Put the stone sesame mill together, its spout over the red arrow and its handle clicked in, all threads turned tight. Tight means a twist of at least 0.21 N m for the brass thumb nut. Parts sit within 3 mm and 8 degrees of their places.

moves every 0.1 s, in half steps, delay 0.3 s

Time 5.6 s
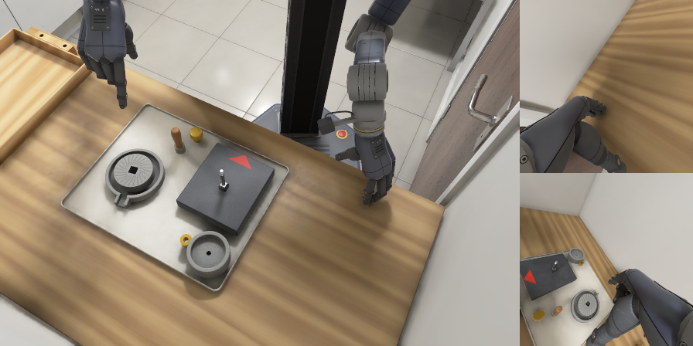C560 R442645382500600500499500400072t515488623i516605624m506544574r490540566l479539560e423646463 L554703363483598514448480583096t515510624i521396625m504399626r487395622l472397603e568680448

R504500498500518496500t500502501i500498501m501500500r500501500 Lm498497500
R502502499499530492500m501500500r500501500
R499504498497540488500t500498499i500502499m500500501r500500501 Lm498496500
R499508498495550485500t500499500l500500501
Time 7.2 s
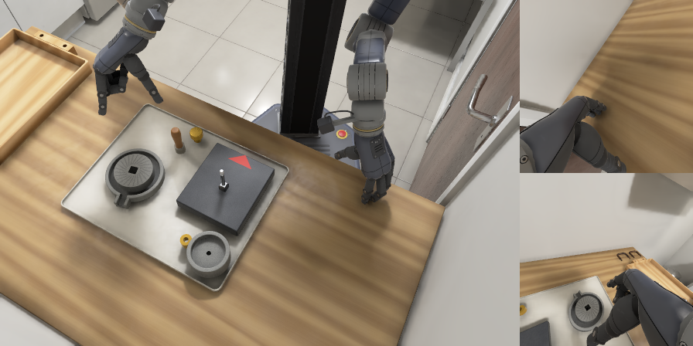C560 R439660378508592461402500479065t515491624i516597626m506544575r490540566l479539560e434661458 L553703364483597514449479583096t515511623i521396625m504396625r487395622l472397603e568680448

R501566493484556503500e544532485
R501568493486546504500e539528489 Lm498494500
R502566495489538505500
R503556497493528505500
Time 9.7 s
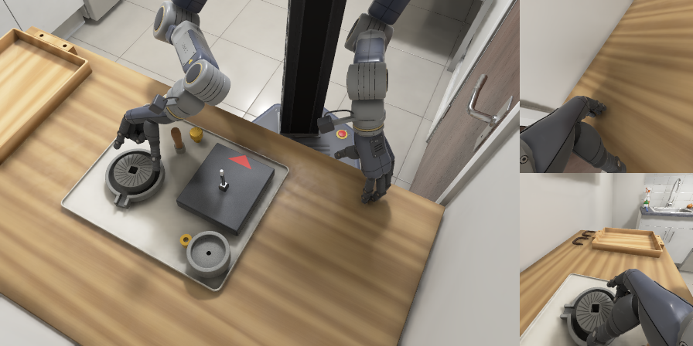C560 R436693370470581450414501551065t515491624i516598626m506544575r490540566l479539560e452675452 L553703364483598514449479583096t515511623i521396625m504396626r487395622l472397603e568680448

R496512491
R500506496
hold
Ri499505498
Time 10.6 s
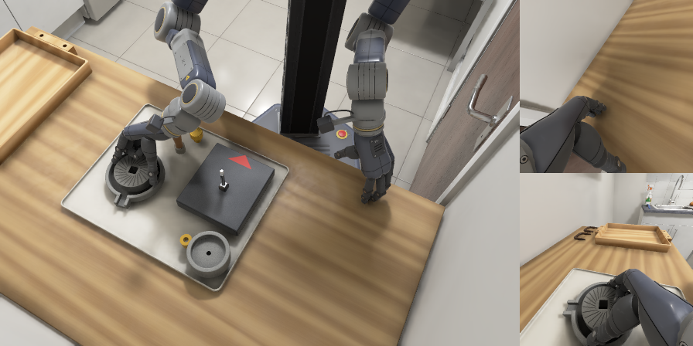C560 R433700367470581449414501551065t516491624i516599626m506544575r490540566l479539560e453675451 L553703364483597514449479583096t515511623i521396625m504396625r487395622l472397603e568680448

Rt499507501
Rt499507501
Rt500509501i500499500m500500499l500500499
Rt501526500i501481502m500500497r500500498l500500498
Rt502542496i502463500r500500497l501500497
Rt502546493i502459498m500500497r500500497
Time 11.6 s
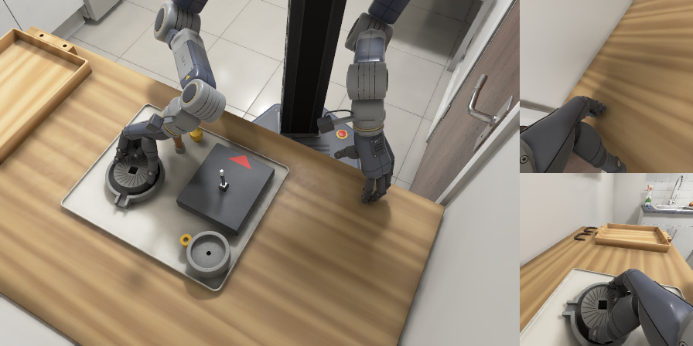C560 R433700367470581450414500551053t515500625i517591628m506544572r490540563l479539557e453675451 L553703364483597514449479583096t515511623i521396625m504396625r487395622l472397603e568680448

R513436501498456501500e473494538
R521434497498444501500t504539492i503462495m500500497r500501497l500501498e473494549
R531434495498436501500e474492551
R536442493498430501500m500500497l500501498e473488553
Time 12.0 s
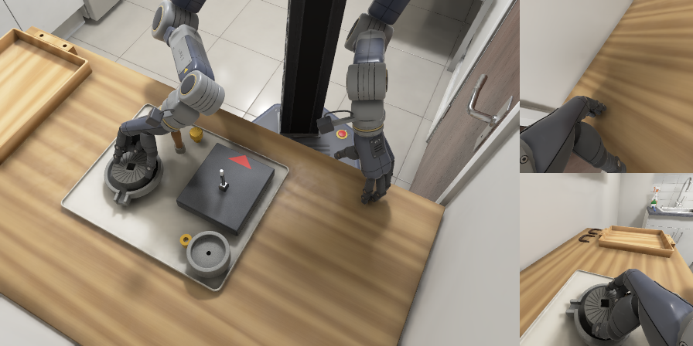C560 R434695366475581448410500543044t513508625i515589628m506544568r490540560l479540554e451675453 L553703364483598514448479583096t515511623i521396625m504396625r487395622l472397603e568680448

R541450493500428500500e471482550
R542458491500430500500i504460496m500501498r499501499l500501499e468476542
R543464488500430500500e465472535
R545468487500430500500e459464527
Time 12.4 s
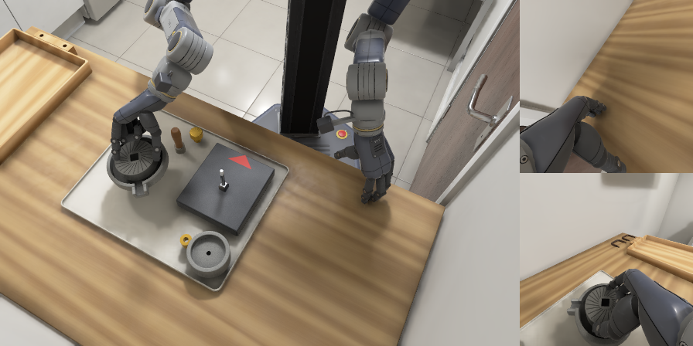C560 R440682365502581441400500497043t513509625i515590628m506544565r490541557l478541552e445673464 L553703364483597514449479583096t515511623i521396625m504396625r487395622l472397603e568680448

R546470486499428498500r500502499e455454517
R548474485499428498500e455450507
R547476484497430499500e459448492
R547478484498430501500e464450477
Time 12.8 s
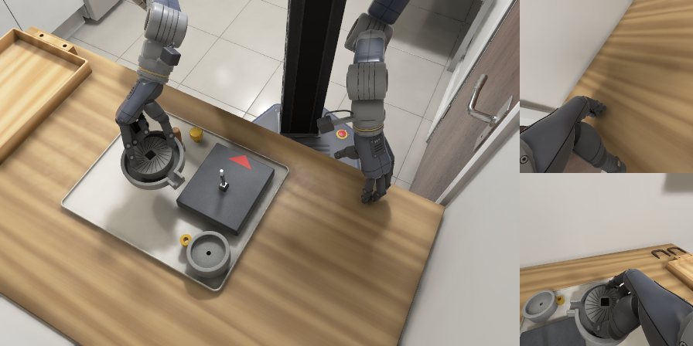C560 R451675363531581451415500447043t511509625i518590628m506545563r490542556l478542551e438667471 L553703364483597514449479583096t515511623i521396625m504396625r487395622l472397603e568680448

R547480482500430500500e471456458
R548484481499430498500t507537493i500459495e481466443
R550484480499430498500e494474431
R551488482500430500500e502476420
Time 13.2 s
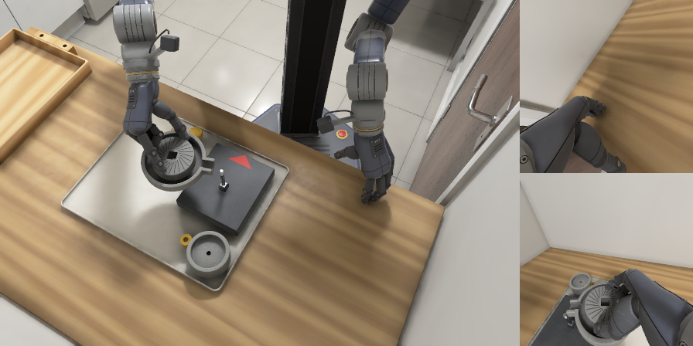C560 R461671360552581474455500411043t511509625i518590628m506545563r490543556l478542551e429656469 L553703364483597514449479583096t515511623i521396625m504396625r487395622l472397603e568680448

R552490484499430498500e510476413
R546494486497432499500e516476412 Lm499493500
R541496489497436499500e523474413
R533498490500446500500e528476420
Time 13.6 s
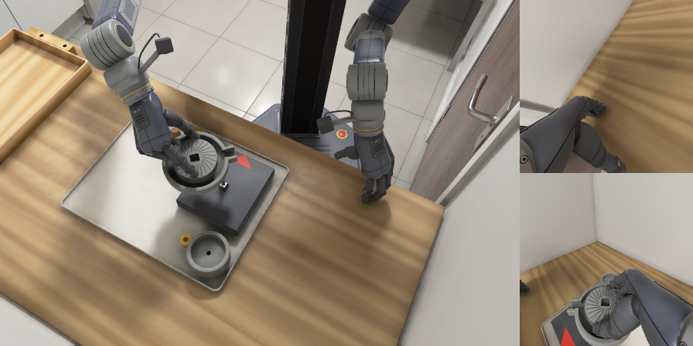C560 R472669357558581505507501400044t513509625i515590628m506545563r490543556l478542551e427649455 L553703364483598514448479583096t515511623i521396625m504395625r487395622l472397603e568680448

R527502492500454500500e529476431 Lm499496500
R520504496498462501500e526480445
R513506499498470501500e524484455 Lm499498500
R506508499500482500500t503537492e518490470 Lm499499500
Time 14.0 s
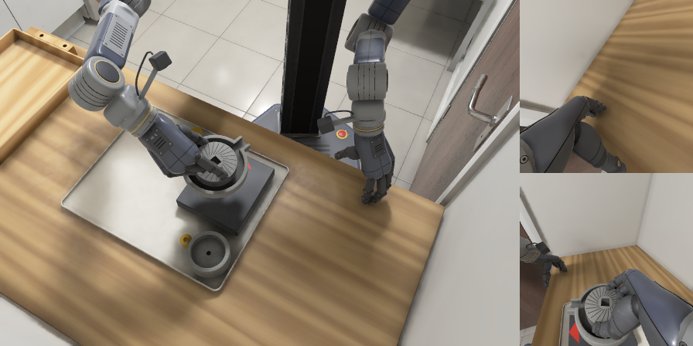C560 R480669355550581531551501414044t514509625i515590628m506545563r490543556l478542551e431644436 L553703364483598514448479583096t515511623i521396625m504392625r487395622l472397603e568680448

R504508500500492500500e511496484
R503504501e504500494 Lm499500501
Re501500497
Lm499501501
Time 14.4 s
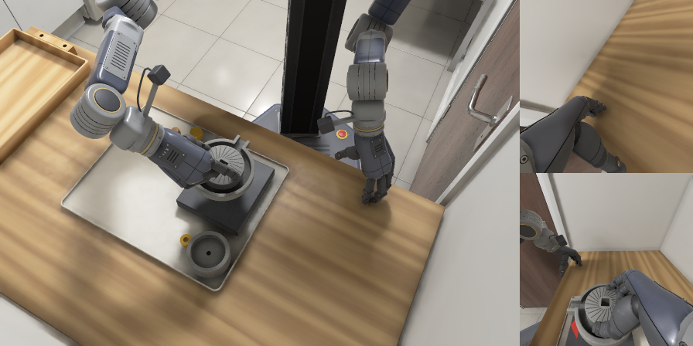C560 R482672354542581541570500428044t514509625i515590628m506545563r490543556l478542551e436641427 L554703364483598514449479583096t515511623i521396625m504392625r487395622l472397603e568680448

Lm499502501
hold
R502494504499500498500 Lm498503501
R501494506498498496500
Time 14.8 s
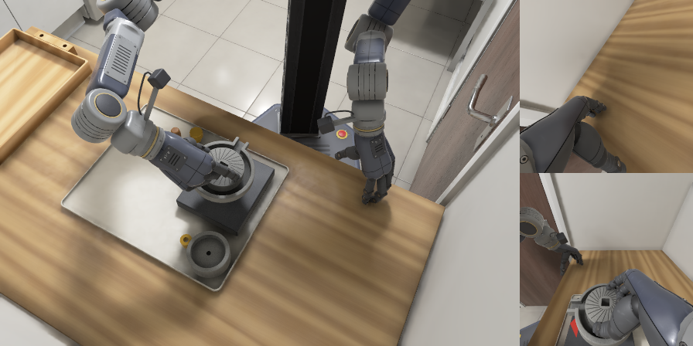C560 R482673354542581541570500429044t513509625i515590628m506545563r490543556l478542551e437641426 L554703364483598514449479583096t515511623i521396625m504392625r487395622l472397603e568680448

R499492507496498495500 Lm498504502
R498492505496500495500
R500492504498500495500t503537493 Lm499505502
R501492506498500495500
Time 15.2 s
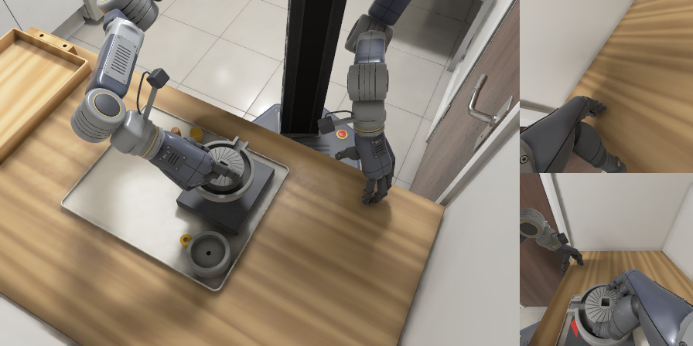C560 R482673355542581541571499429044t513509625i515590628m506545563r490543556l478542551e437642427 L554703363483598514449479583096t515511623i521396625m504393625r487395622l472397603e568680448

R501492506498498496500 Lm499506501
R499492507497498497500
R498492505496500495500
R498494505498500495500 Lm498506502
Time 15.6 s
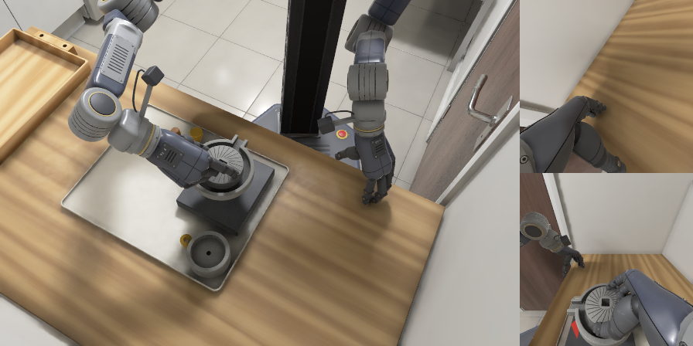C560 R482672355545580540571494430044t512509625i515590628m506545563r490543556l478542551e436643428 L554703363483598514449479583096t515511623i521396625m504393625r487395622l472397603e568680448

R501494506498498496500 Lm498507502
R502492505498498496500
hold
hold
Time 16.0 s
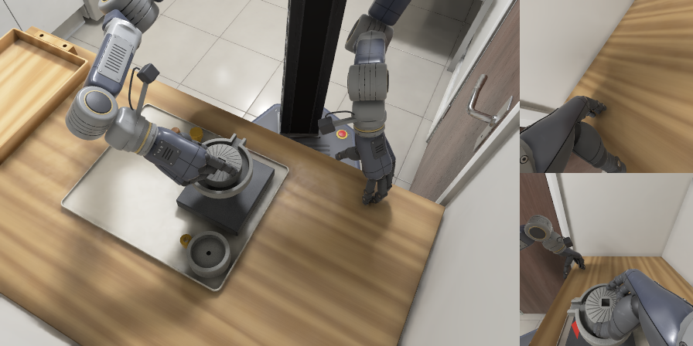C560 R481672356548579538571491430044t511509625i515590628m506545563r490543556l478542551e436644429 L554703363483598514449479583096t515511623i521396625m504394625r487395622l472397603e568680448

Lm499507501
hold
hold
hold
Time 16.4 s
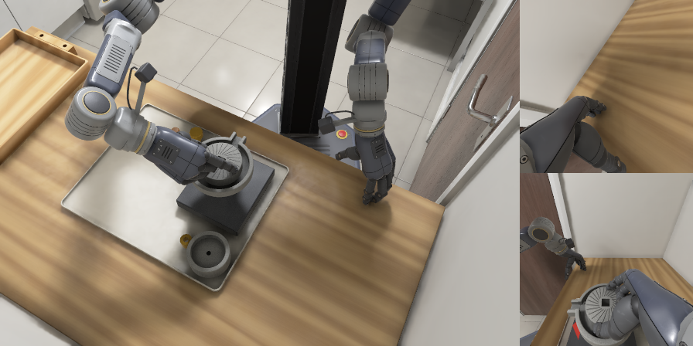C560 R481671357549578538572489431044t511509625i515590628m506545563r490543556l478542551e436645430 L554703363483598514449479583096t515511623i521396625m503395625r487395622l472397603e568680448

R502494504 Lm500505502
hold
R502496504
hold
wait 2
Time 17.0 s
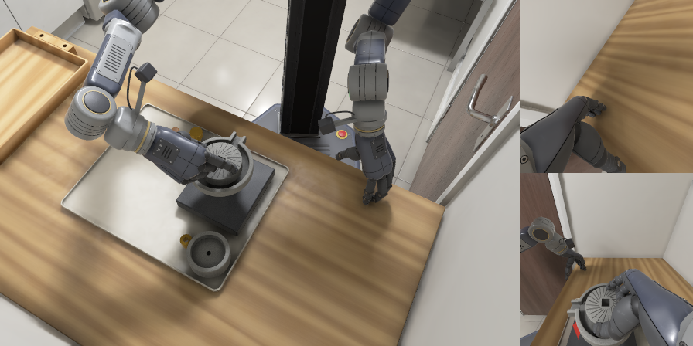C560 R481671357549579538572489431044t511509625i515590628m506545563r490543556l478542551e436645430 L554703363483598514448479583096t515511623i521396625m504396625r487395622l472397603e568680448

R503498501498504501500 Lm500504501
R503506501498506501500
R501522502
R501536502
R503544501e510512498
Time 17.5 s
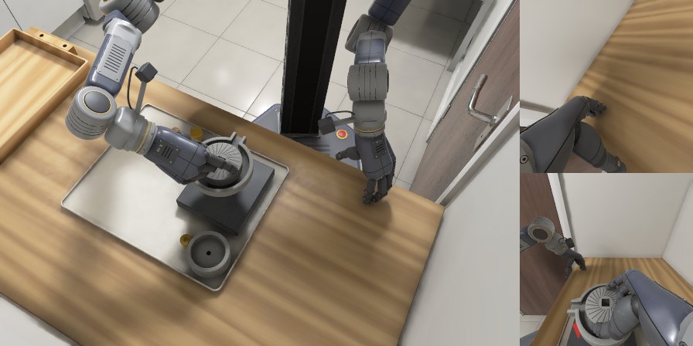C560 R481672357549579537571489430044t511509625i515590628m506545563r490543556l478542551e436645430 L554703363483598514448479583096t515511623i521396625m504397625r487395622l472397603e568680448

R503544501500500500500e510510498
R501538502e509510496
R502528504e507508497 Lm500503501
R503522503
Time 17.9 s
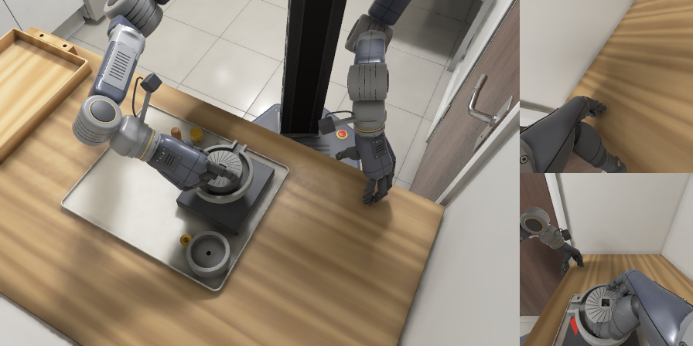C560 R481681357549579537570489429044t511509625i515590628m506545563r490543556l478542551e438649431 L554703363483598514448479583096t515511623i521396625m504396625r487395622l472397603e568680448

R503518501
R501516502
R501512502 Lm500503502
hold
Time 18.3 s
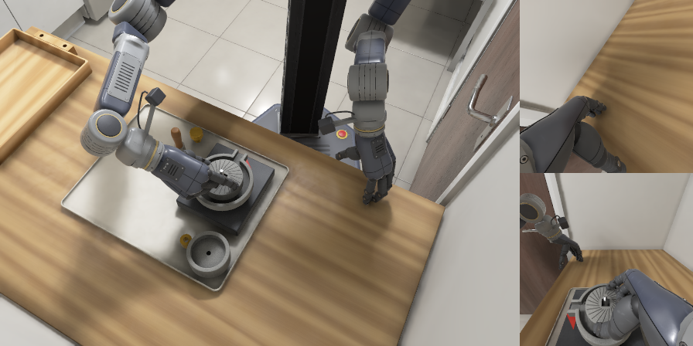C560 R481688357549579537570489429044t511509625i515590628m506545563r490543556l478542551e439651431 L554703363483598514448479583096t515511623i521396625m504396625r487395622l472397603e568680448

R501498502
hold
hold
L510492507
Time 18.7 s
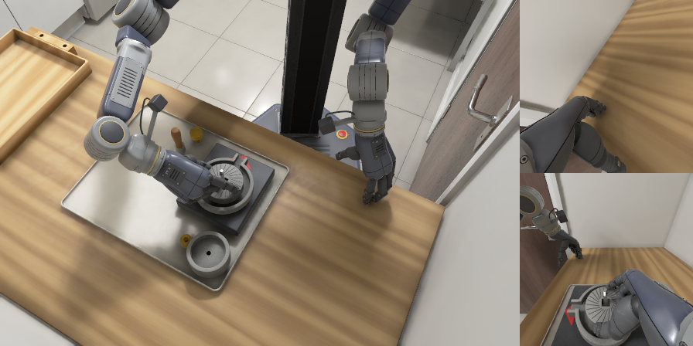C560 R481691357549579537570489429044t511509625i515590628m506545563r490543556l478542551e440652431 L554703363483598514448479583096t515511623i521396625m504396626r487395622l472397603e568680448

L521478508m500502501
L536456508
L549440511m500498499
L553436512
L551438513m500498499
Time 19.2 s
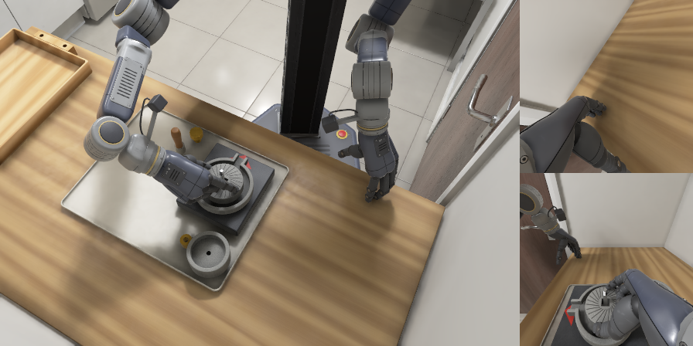C560 R481691357549579537570490429044t512509625i515590628m506545563r490543556l478542551e440652431 L556701364483597515448478583096t515511623i521396625m504399627r487395622l472397603e568680447

L544448511
L536458508
L527470506
L518480505
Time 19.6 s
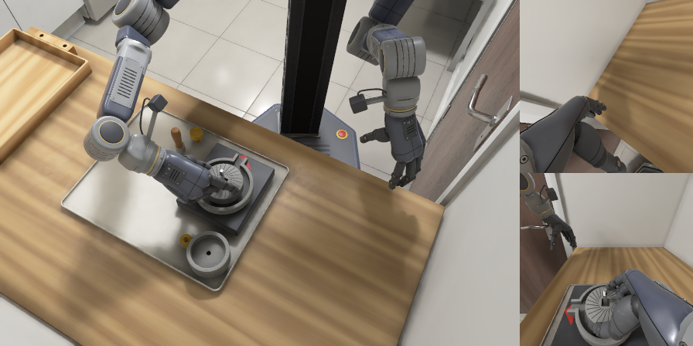C560 R481691357549579537570490429044t512509625i515590628m506545563r490543556l478542551e440652431 L566688366482597516449477583096t515511623i521396625m504397626r487395622l472397603e568679443

L511490504
hold
L502498504
hold
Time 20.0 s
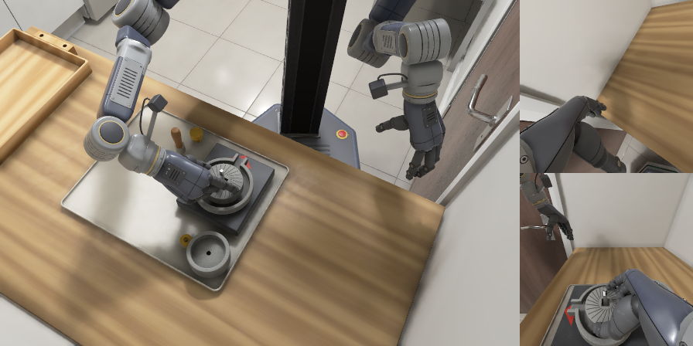C560 R481691357549579537570490429044t512509625i515590628m506545563r490543556l478542551e440652431 L572681367482597516449477583096t515511623i521396625m504396626r487395622l472397603e568677440

R503498503t502528496i503468498
Rt501510500i501489501
Rt500499500i500501500
Rt500498500i499502500
Rt500497500i499504499
Rt500496500i499505499
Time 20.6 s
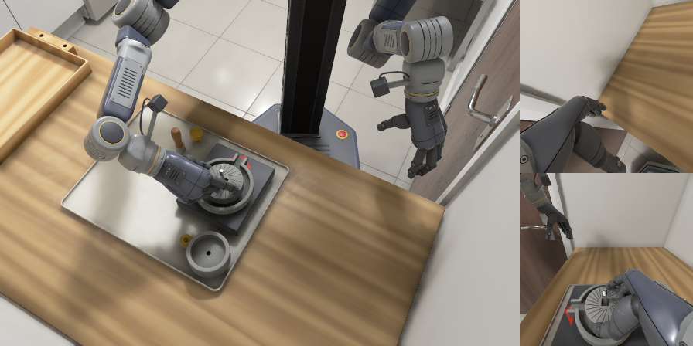C560 R481691357549579537570490429044t512509625i516590628m506545563r490543556l478542551e440652431 L572681368482597516449477583096t515511623i521396625m504396626r487395622l472397603e568677440

Rt502483499i500510498m500499505r500498504l501498502
Ri500514496m500499506l500499503
Rt503484498m500500506r500498507l501498506
Rt503485497m500500506r500500504
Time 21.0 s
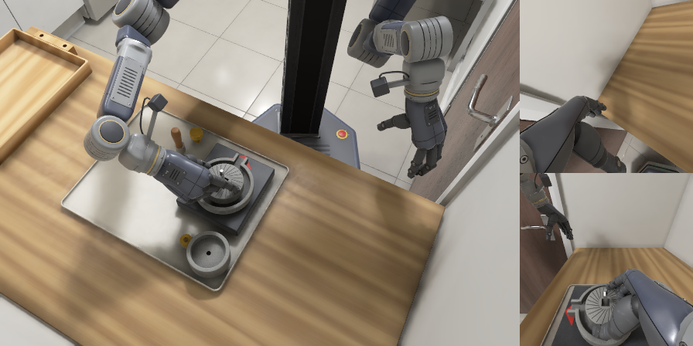C560 R481691357549579537570489429048t512505625i515592628m506545563r490543556l478542551e440652431 L573681368482597516449477583096t515511623i521396625m504396626r487395622l472397603e568677440

Rt503485496m500500505r500500502l500500503
Rt503484495m500499504r500500502l500500502
R496498506t504482494i500502499m500500502r500500502l500500502
R490488502t504481494i500501500
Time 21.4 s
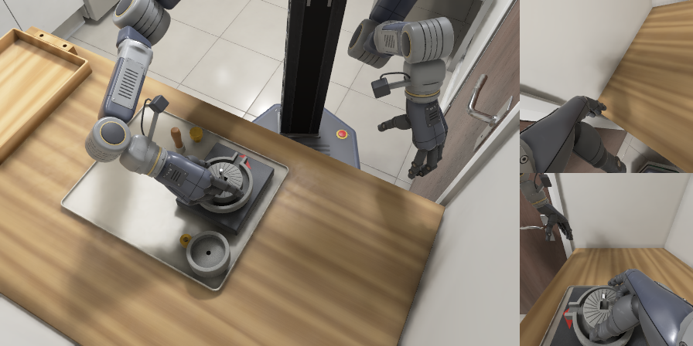C560 R482691356550579536570489429060t513498626i515602625m506544570r490541562l479539557e440652431 L573681367482597516449477583096t515511623i521396625m504396626r487395622l472397603e568677440

R483476496503502501500t503481494r500500502
R481460491503514501500t500498500
R483454486501530502500t498508503r500499501
R486456484501548502500t498510504e469506553
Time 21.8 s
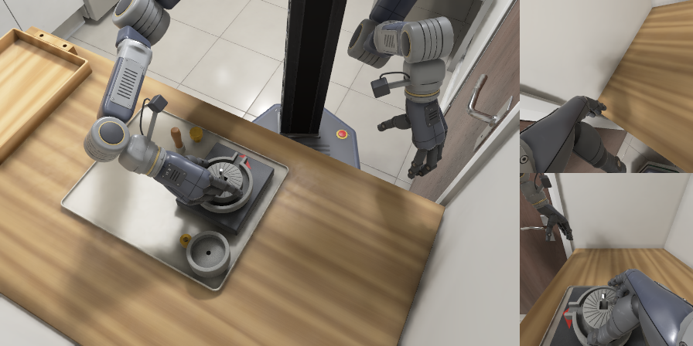C560 R481690356549579537570489429071t517487622i515601625m506544574r490541564l478539559e440652431 L573681368482597516449477583096t515511623i521396625m504396626r487395622l472397603e568677440

R492462486503562501500
R494470485504570500500
R495476485504572498500
R498482481504572498500e486510554 L503500501
